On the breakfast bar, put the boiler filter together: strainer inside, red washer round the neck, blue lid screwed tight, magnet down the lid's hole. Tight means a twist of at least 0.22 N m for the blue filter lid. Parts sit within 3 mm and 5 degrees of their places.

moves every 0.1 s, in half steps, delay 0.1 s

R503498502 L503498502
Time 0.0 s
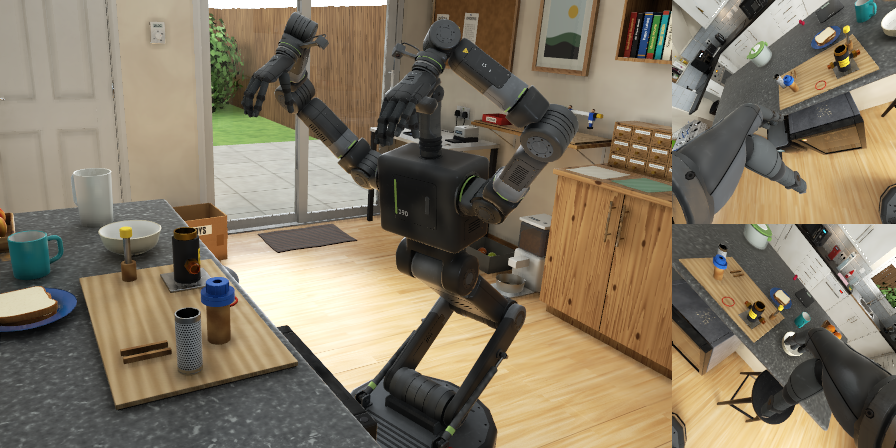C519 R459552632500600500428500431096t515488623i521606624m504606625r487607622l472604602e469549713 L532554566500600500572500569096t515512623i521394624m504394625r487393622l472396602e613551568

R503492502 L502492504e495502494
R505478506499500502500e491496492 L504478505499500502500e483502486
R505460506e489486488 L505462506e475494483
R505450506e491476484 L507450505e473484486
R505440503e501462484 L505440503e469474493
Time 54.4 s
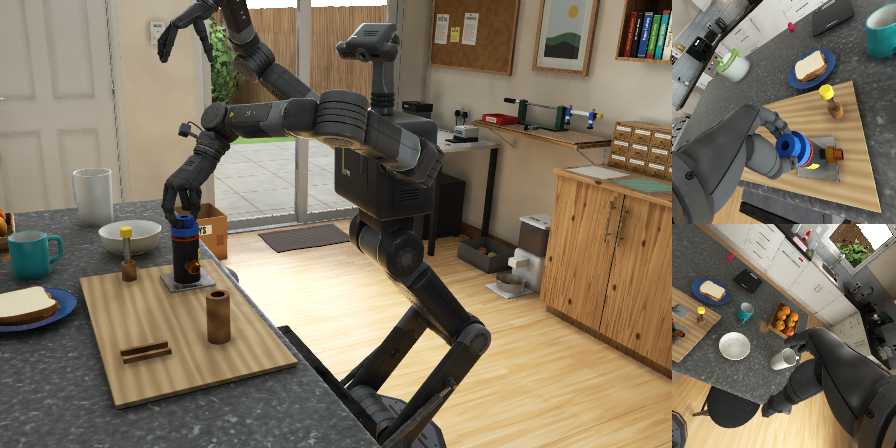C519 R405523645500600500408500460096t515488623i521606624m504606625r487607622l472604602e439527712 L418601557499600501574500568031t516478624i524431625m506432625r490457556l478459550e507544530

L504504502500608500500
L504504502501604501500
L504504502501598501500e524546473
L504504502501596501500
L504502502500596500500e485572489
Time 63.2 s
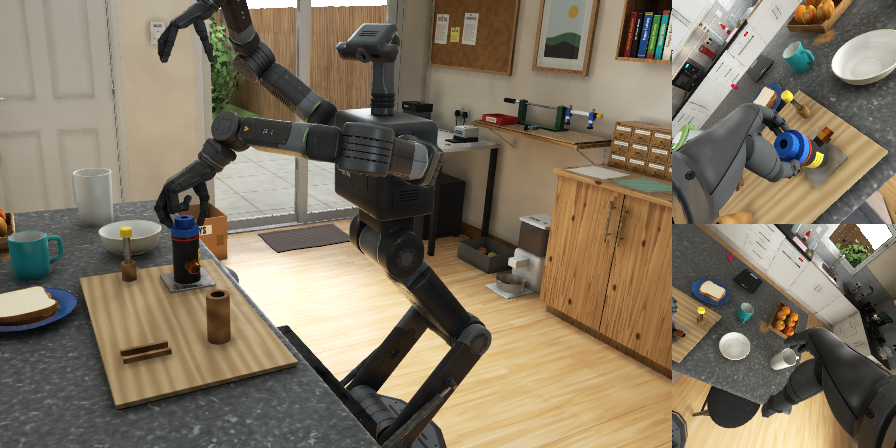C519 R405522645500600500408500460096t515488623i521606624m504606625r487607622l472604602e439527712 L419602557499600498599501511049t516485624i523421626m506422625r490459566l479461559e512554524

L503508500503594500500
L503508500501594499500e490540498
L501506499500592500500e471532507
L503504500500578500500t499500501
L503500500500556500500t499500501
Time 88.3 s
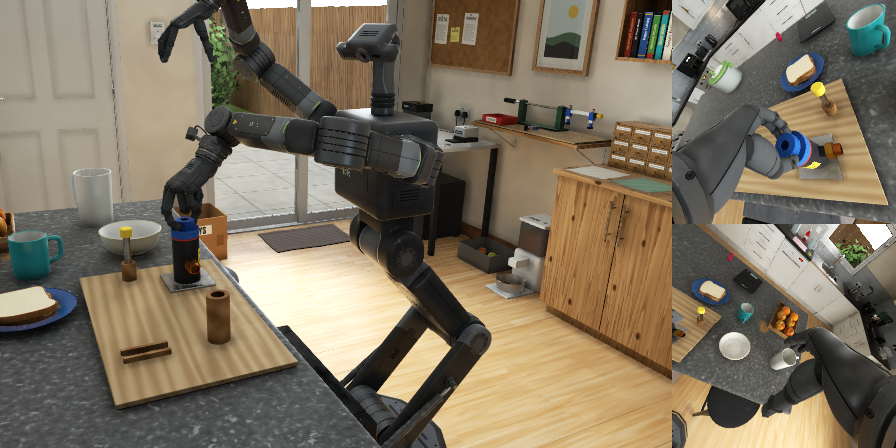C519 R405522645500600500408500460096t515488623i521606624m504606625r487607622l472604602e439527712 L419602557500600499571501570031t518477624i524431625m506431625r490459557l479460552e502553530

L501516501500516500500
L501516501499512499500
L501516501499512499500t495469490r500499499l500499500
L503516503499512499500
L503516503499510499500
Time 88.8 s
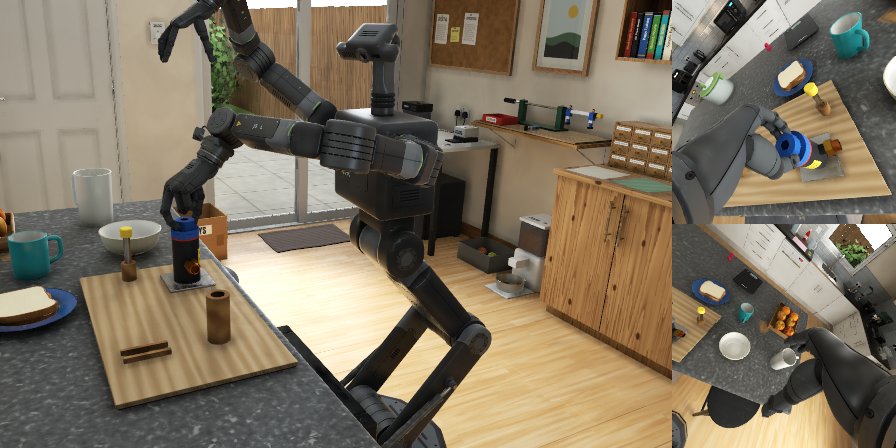C519 R405522645500600500408500460096t515488623i521606624m504606625r487607622l472604602e439527712 L419602557499600499578501563031t519477624i524431625m505432625r490457556l478458551e504554528

L500500500500498500500
Lt493469489m501514495
L500500500
hold
hold
L500500500500498500500t497476493i499512497m500510496
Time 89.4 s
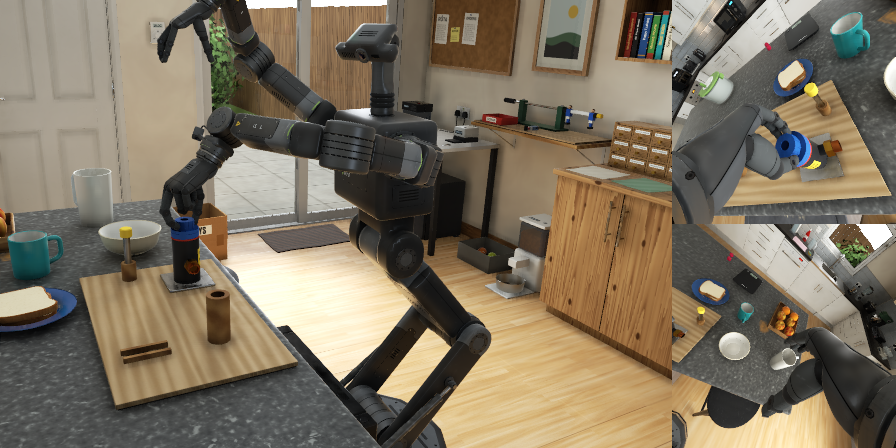C519 R404523645500600500408500460096t515488623i521606624m504606625r487607622l472604602e439527712 L418602557499600499577501564031t518478624i524432625m506432625r490457556l478458551e504554528

L500500500500492500500t498491498i500504499m500504499
L501498501500490500500t500501500i500499500m500499500
L501498501500490500500t500501500i500498500
L501496501t500501500i500498500m500498500
L501492501t500501500i500498500m500498500
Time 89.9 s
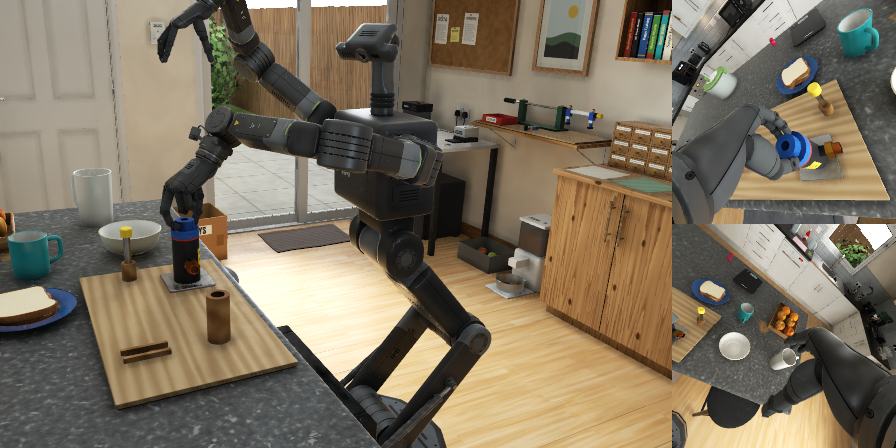C519 R404523645500600500408500460096t515488623i521606624m504606625r487607622l472604602e439527712 L418602557500600499572501569035t517480624i524430625m506430625r490457556l478458551e503554529

L501478501t500504500i500494500m500494500r500501501l500501501
L496462501t499510500i500490500m500489500r500501502l500500503
L472454502500502500500t498507500m500491500r500502506l500501504
L445454505500504500500t498504500r500501504l501503504
L419466506500504500500t499500500r500503504l501502505e450488549
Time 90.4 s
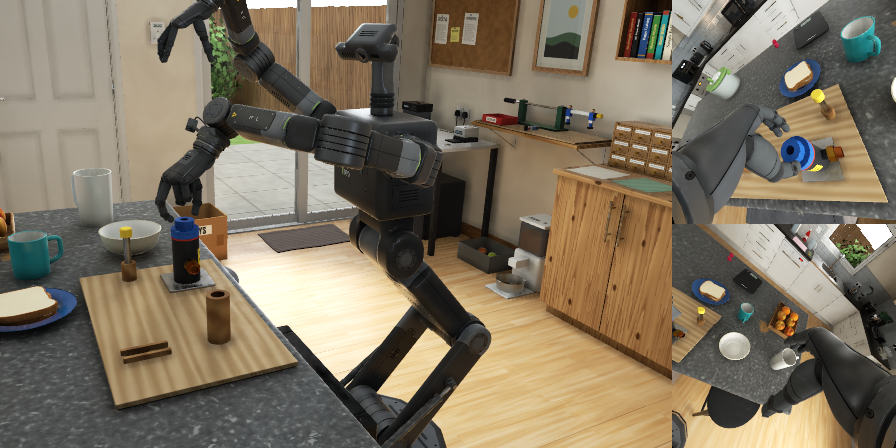C519 R405522645500600500408500460096t515488623i521606624m504606625r487607622l472604602e439527712 L415595557500600499572501569054t516489624i524420625m506420625r490459560l478459554e499551533

L405482508500504500500r500502503l500500503e435498562
L402498508r500501503l500499503e432510568
L406512507500504500500l500500502e432522571
L429528505r500500502e452524554
L456540502500502503500r500499502
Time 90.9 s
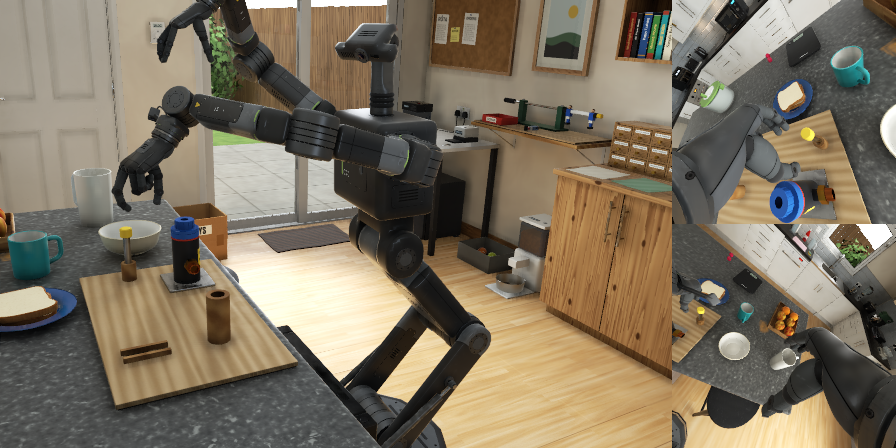C519 R404523645500600500408500460096t515488623i521606624m504606625r487607622l472604602e439527712 L393593559501600500574499567054t515488624i524419625m506419625r490461564l478460559e486552546

L483538499
L496526498l501500500
L501514499
hold
hold
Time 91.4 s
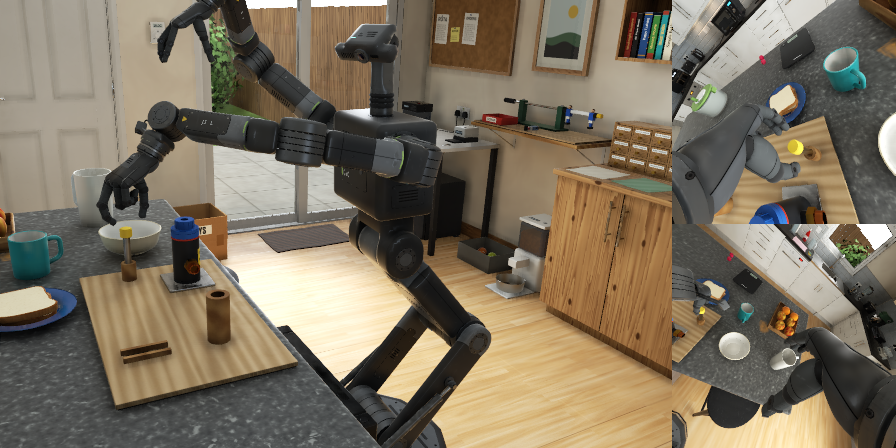C519 R405522645500600500408500460096t515488623i521606624m504606625r487607622l472604602e439527712 L387601559500600500575500566054t515488624i524419625m506419625r490460566l479461559e482556550

hold
L500506497500498500500t500495500i500505500m500505500
L500514494
L500524494500498500500t500495500i500505500m500505500
L500526494t499496500i500505500m500505500
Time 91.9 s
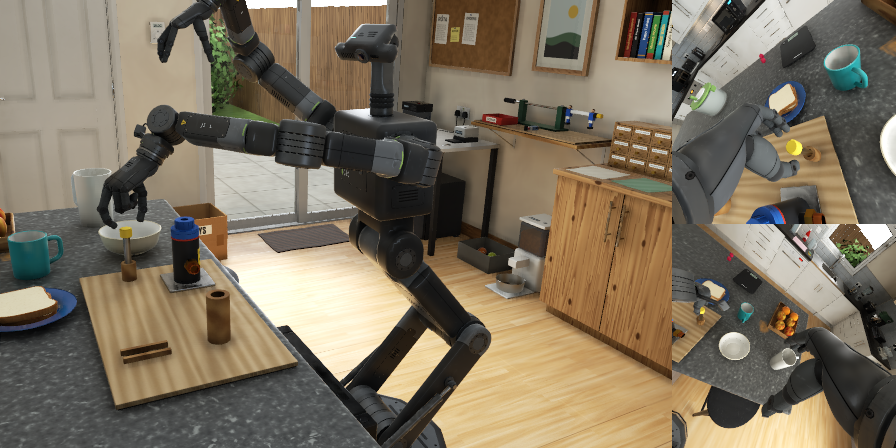C519 R404523645500600500408500460096t515488623i521606624m504606625r487607622l472604602e439527712 L387604558500600500574500567045t516484625i524424625m506424625r490460566l479461559e481558550

L500524497t499496500i500505500m500505500
L501514499t500496500i500505500m500505500
L503508500t500496500i500505500m500505500
Lt500495500i500505500m500505500
Lt500495500i500505500m500505500
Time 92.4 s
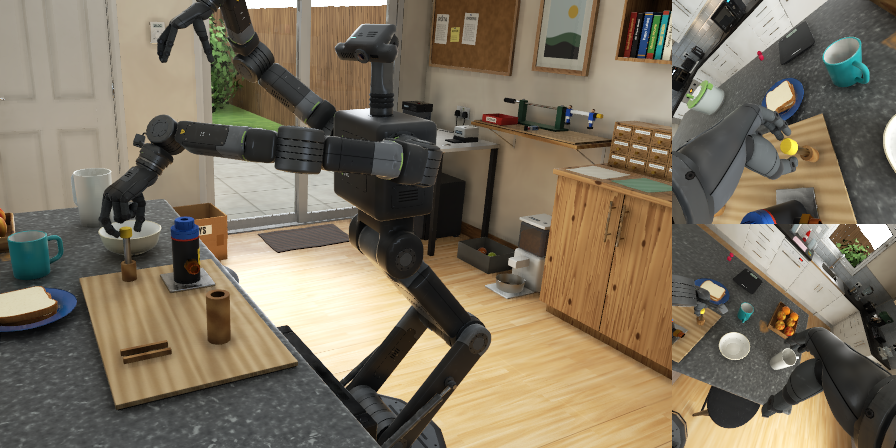C519 R404523645500600500408500460096t515488623i521606624m504606625r487607622l472604602e439527712 L386608558500600500574500567032t515478625i524431625m506431625r490460566l479461559e481560550

Lt500495500i500505500m500505500
Lt500495500i500505500m500505500
Lt500495500i500505500m500505500
Lt500495500i500505500m500505500
Lt500497499i499502499m500501499
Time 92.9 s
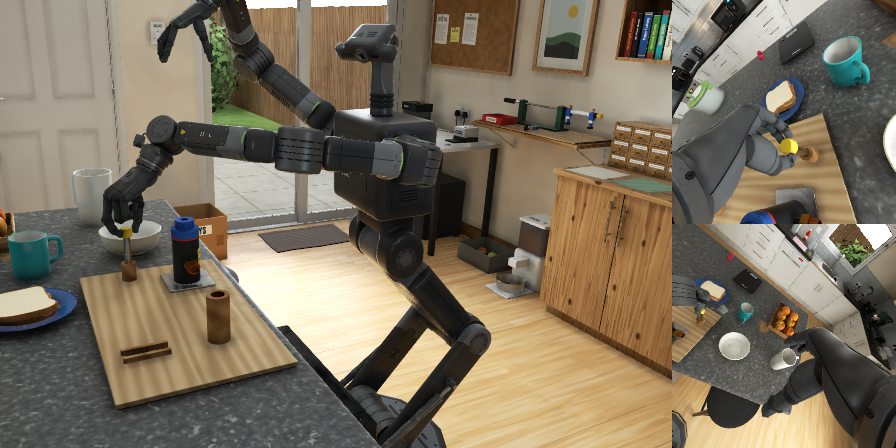C519 R404523645500600500408500460096t515488623i521606624m504606625r487607622l472604602e439527712 L386608558500600500574500567021t515473625i524437626m506437626r490460566l479461559e481560550

Lt501490497i499504498m500503498r500500498l500500499
Lt501483495i498506498m500506497r500500497l500500497
Lt502482495i499508498m499508497
L503496500t501483495i499509497r500500497
Lm499509497r500500497l501499498
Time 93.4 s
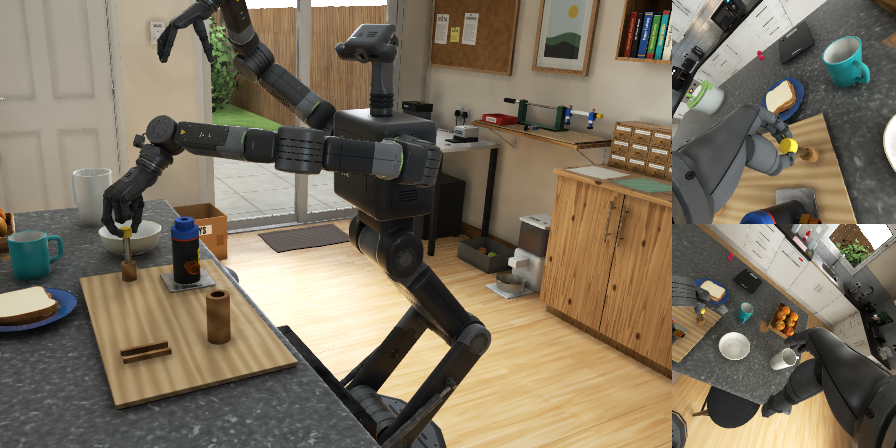C519 R404523645500600500408500460096t515488623i521606624m504606625r487607622l472604602e439527712 L386608558500600500574500567018t515471624i524438626m506438625r490460563l479460557e481560550

Lm500508497l501499498
Lr500500497l501499498
Ll500500498
Lr500499497l500500498
L504494499
Lr500499498l500499498
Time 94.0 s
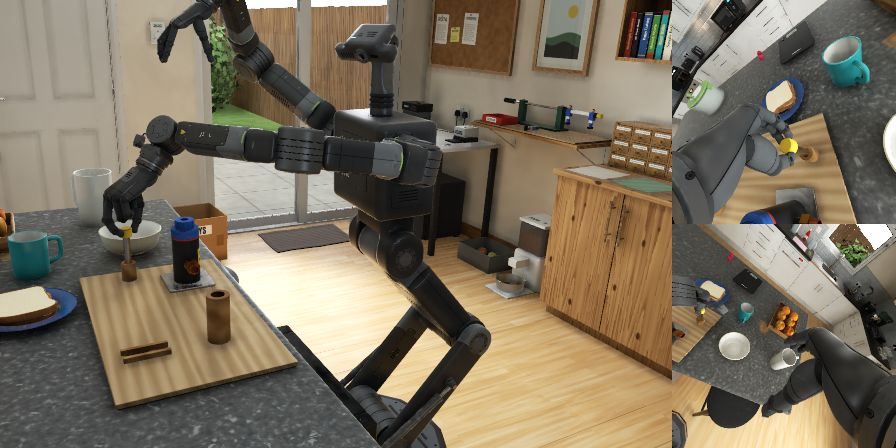C519 R404523645500600500408500460096t515488623i521606624m504606625r487607622l472604602e439527712 L386608558500600500574500567018t515471624i525438625m506438625r490459558l479459553e481560550

hold
hold
L503474500t502483495r499499499l500499499
L503450500
L503424500
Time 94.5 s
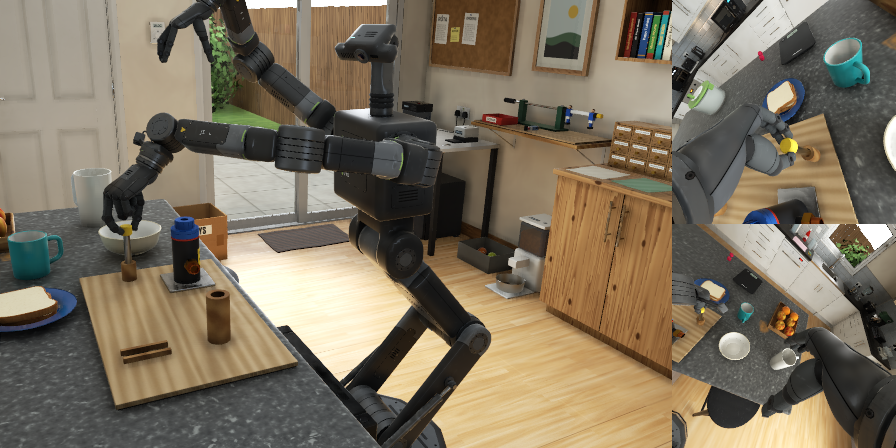C519 R404523645500600500408500460096t515488623i521606624m504606625r487607622l472604602e439527712 L386605558500600500574500567018t515471624i525438625m506438625r490459557l478458551e481560550

L506410500r500498499e502456517
L511394501e503450519
L521382500e512446513
L543386499e524444497
L562396497e539446478
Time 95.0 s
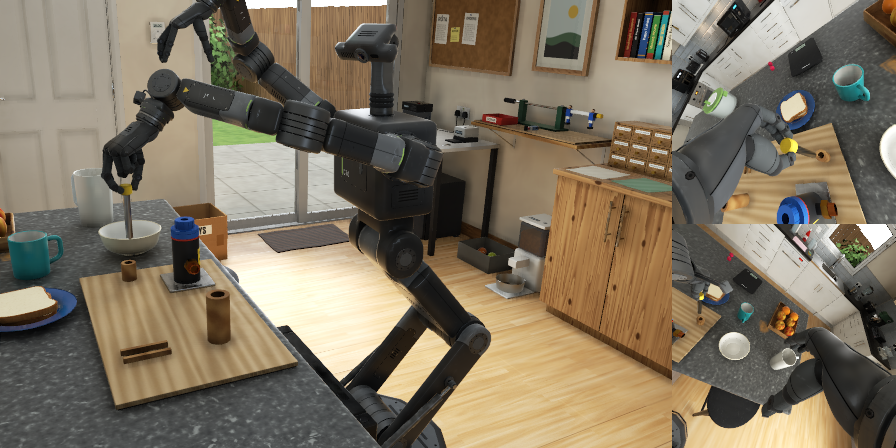C519 R404523645500600500408500460096t515488623i521606624m504606625r487607622l472604602e439527712 L390578558500600500574500567018t515471624i525438625m506438625r490457556l478458551e484546552

L586420497e557456453
L604444495e566468439
L609474495e574484433
L602494496e571494438
L572512499
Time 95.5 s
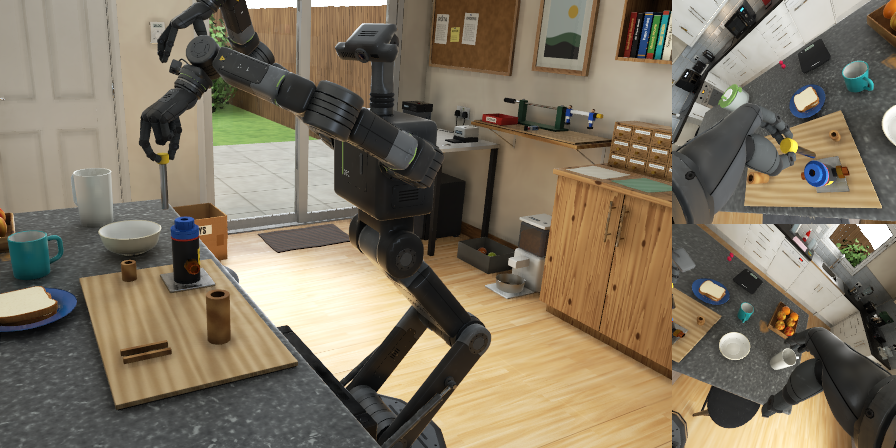C519 R405523645500600500408500460096t515488623i521606624m504606625r487607622l472604602e439527712 L411566557499600499574501567018t515471624i525438625m506438625r490457556l478458551e497539541

L541516500
L517514501
hold
hold
hold
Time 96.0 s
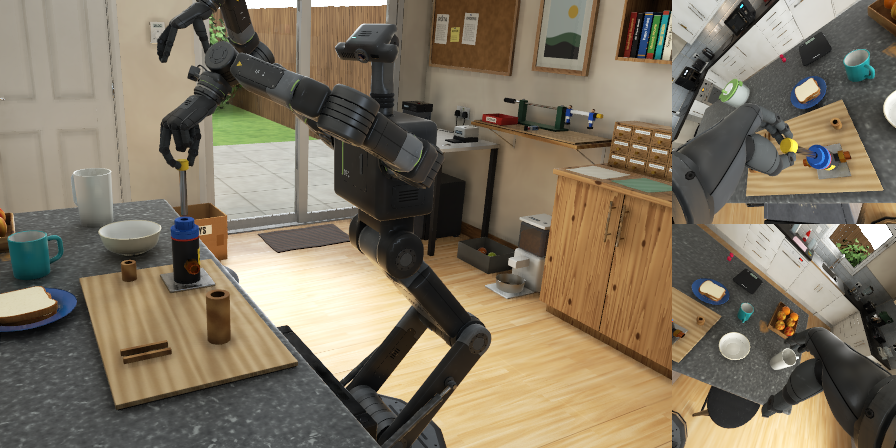C519 R404523645500600500408500460096t515488623i521606624m504606625r487607622l472604602e439527712 L419569557500600500574500567018t515471624i525438625m506438625r490457556l478458551e504540534

hold
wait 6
L501498501
hold
hold
hold
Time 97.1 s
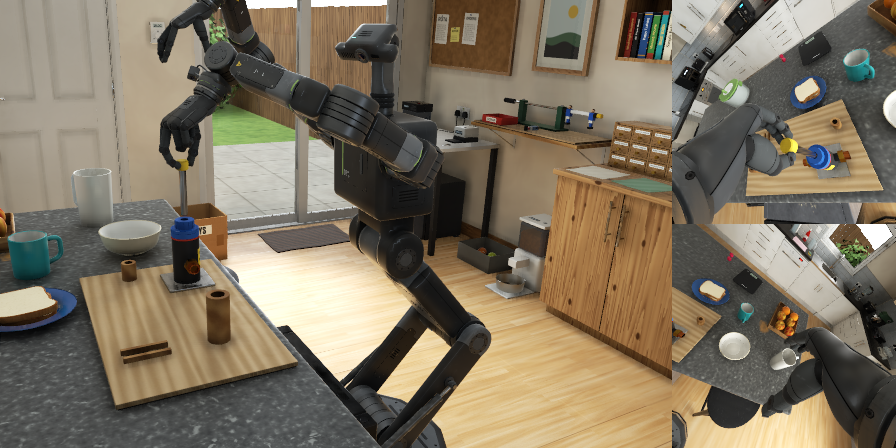C519 R404523645500600500408500460096t515488623i521606624m504606625r487607622l472604602e439527712 L419569557500600500574500567018t515471624i525438625m506438625r490457556l478458551e504540535

L501498501
L503502503
L503504503497502500500
L501506501
L503504500
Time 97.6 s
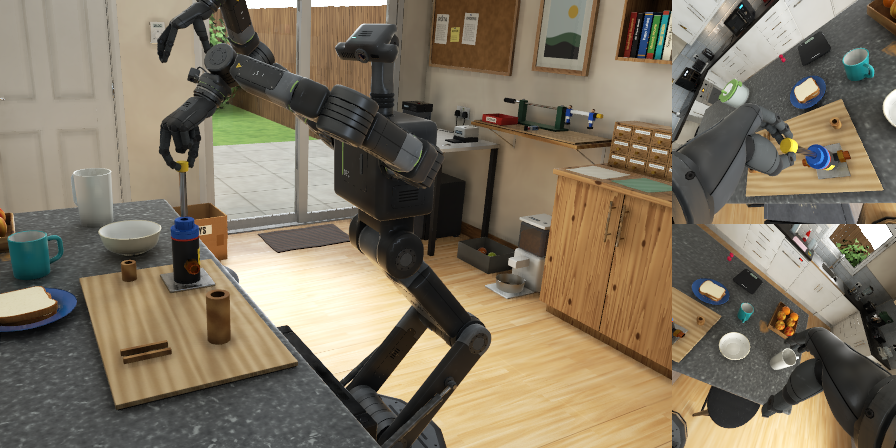C519 R404523645500600500408500460096t515488623i521606624m504606625r487607622l472604602e439527712 L419570557500600499574501567018t515471624i525438625m506438625r490457556l478458551e504540535

L503504500
L503504500
L503506500i497509497
L503506500
hold
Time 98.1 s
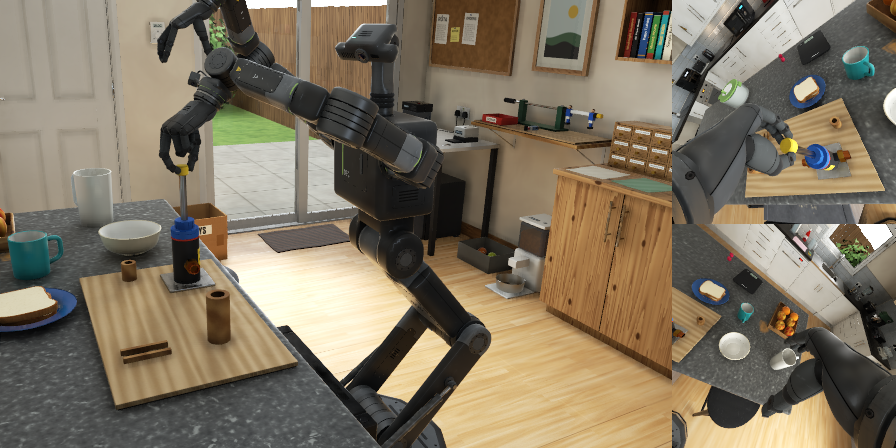C519 R404523645500600500408500460096t515488623i521606624m504606625r487607622l472604602e439527712 L419572557500600499574501567018t515471624i523438625m506438625r490457556l478458551e504541534

hold
hold
L503518503
L503540503
L503568500
L503580500e498532486
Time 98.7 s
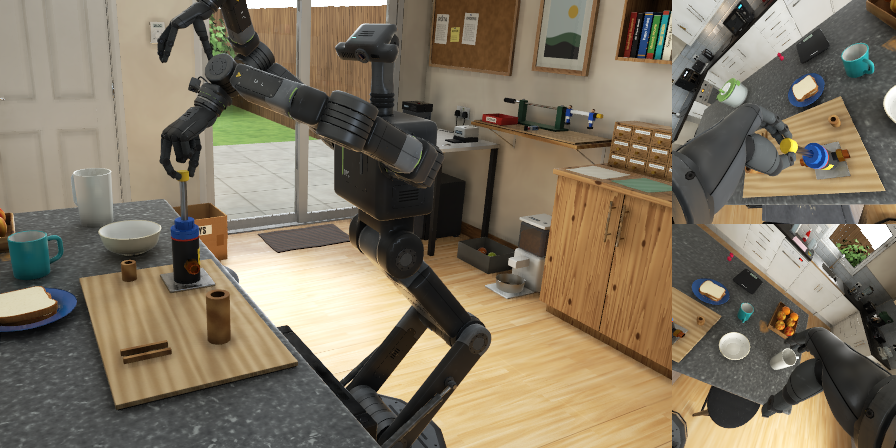C519 R404523645500600500408500460096t515488623i521606624m504606625r487607622l472604602e439527712 L419578558500600499574501567018t515471624i523438625m506438625r490457556l478458551e504545532

L503582500e501530486
L503570503
L503548503
L503526503
L503510503
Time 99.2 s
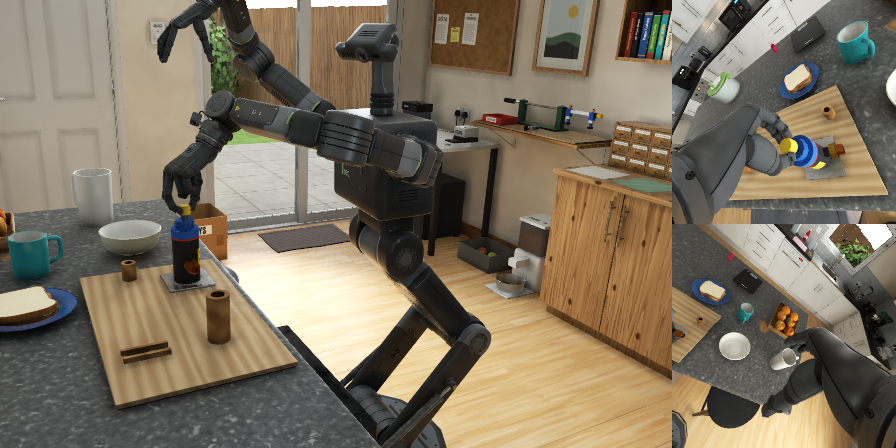C519 R404523645500600500408500460096t515488623i521606624m504606625r487607622l472604602e439527712 L419595557500600498574501567018t515471624i523438625m506438625r490457556l478458551e503551530

hold
hold
hold
Lt500487497i499507498m500506498
L501494501t500496499i500502499m500502499
Lt500501500i500499500m500499500
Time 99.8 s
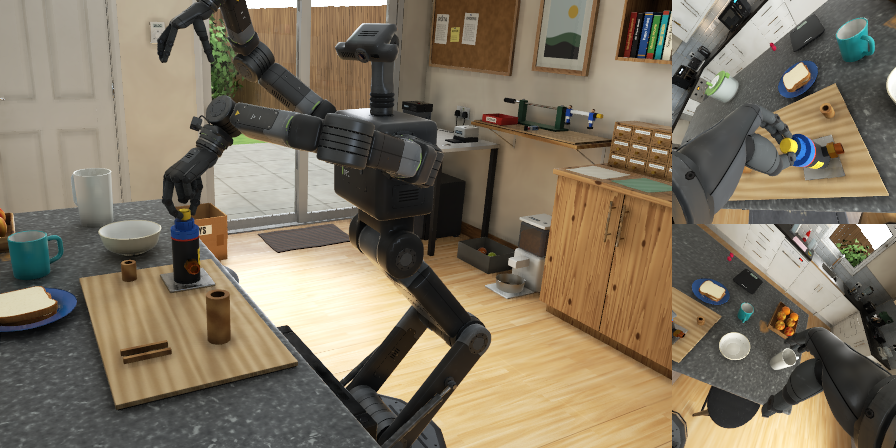C519 R404523645500600500408500460096t515488623i521606624m504606625r487607622l472604602e439527712 L419596557500600499574501567019t515471624i523438625m506438625r490457556l478458551e503551530

L503490503t500501500i500499500m500499500
L504476502t500502500i500498500m500498500
L504458502t500502500i500498500m500498500
L507436502t501505500i500494500m500494500r500501501l500501501
L515420505t501510500i500489500m500488500r500501502l500500503
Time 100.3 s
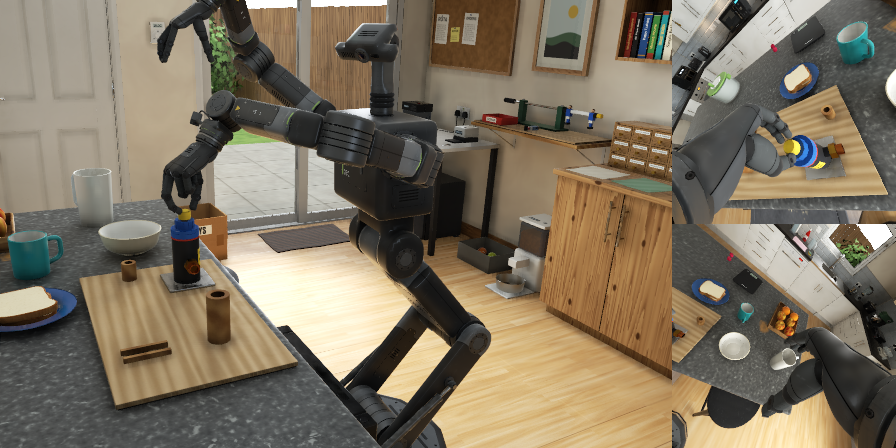C519 R404523645500600500408500460096t515488623i521606624m504606625r487607622l472604602e439527712 L419591558500600499574501567024t515474624i523435625m506435625r490457556l478458551e504548531

L536416510t500515500i500485500m500484500r500502506l500501504e522458504
L559424517t500517500i500483500m500482500r500501504l501502506
L570444517t500514500i500486500m500486500r500502507
L567462517r500501505l500501502
L550478514i500496500r500501504l500500502
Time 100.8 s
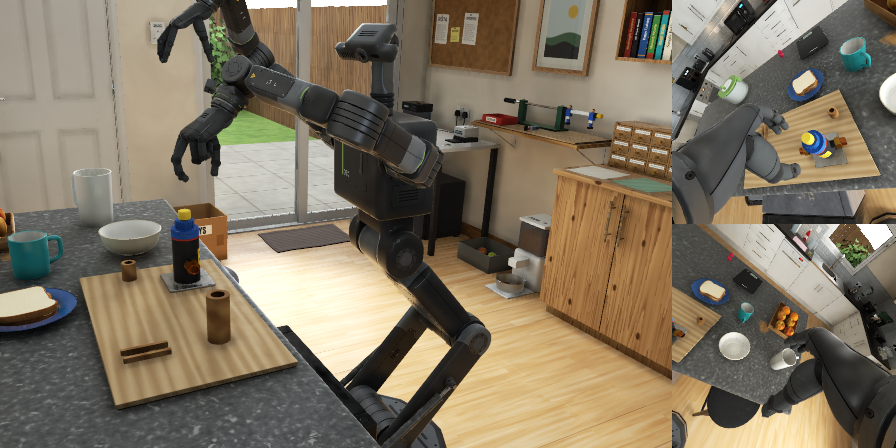C519 R404523645500600500408500460096t515488623i521606624m504606625r487607622l472604602e439527712 L428575560500600498574501567063t515492625i524415625m506414626r490459562l478460557e509541530

L531488510r500500502
L513494505
hold
Ll501501501
hold
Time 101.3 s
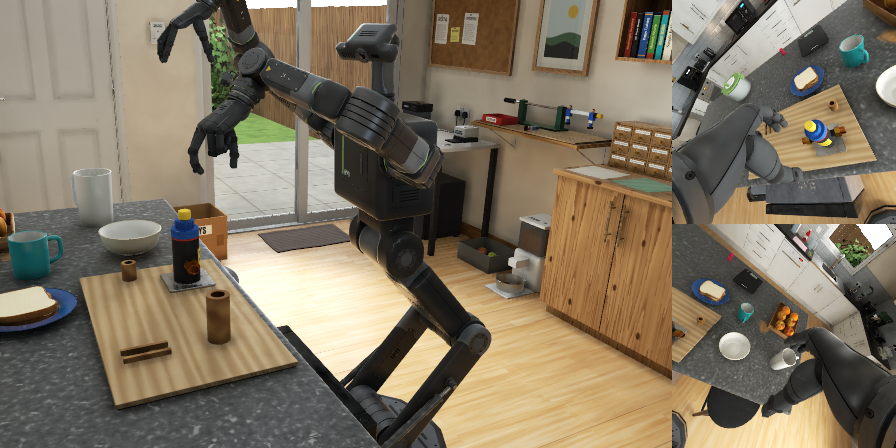C519 R404523645500600500408500460096t515488623i521606624m504606625r487607622l472604602e439527712 L435572562500600499574501567070t515496625i524411626m506411626r490460566l478460559e513540529

hold
hold
L503498500
hold
hold
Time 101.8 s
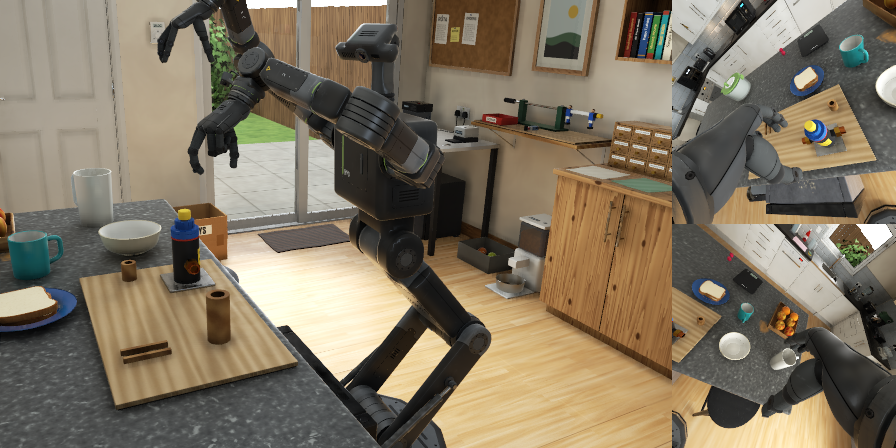C519 R404523645500600500408500460096t515488623i521606624m504606625r487607622l472604602e439527712 L435572562500600499574501567070t515496625i524411626m506411626r490460566l479461560e513540529

hold
hold
hold
hold
hold
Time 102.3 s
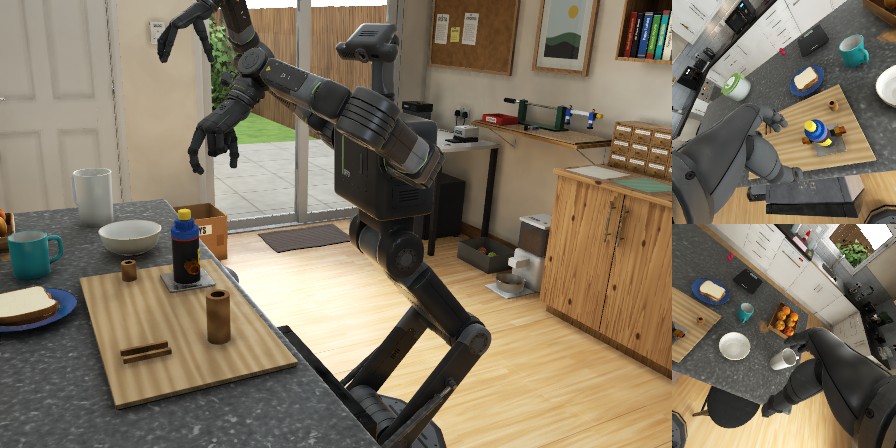C519 R404523645500600500408500460096t515488623i521606624m504606625r487607622l472604602e439527712 L435572562500600499574501567070t515496625i524411626m506411626r490460566l479461560e513540529

done
